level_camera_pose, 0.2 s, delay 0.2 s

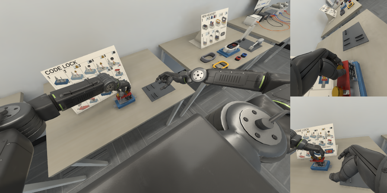R 79 430 378, -71 64 -28, -36 0 93, 32, tips 12 8 104, 12 70 105, 5 37 62, -8 34 55, -18 33 50. L -120 528 395, 0 100 0, -53 0 -85, 11, tips 18 -27 104, 20 -50 105, 3 -51 105, -9 -36 47, -18 -35 43. Base. Camera 624, 0 83 56, 100 0 0
R520608344429564472464500593032t500500500i500500500m500500500r500500500l500500500 L470632349500600500447500415011t500500500i500500500m500500500r500500500l500500500 B500500500

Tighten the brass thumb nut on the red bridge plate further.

R520608345429564472464500593033l500500499 L470632349500600500446500416013t500501500i500499500m500498500
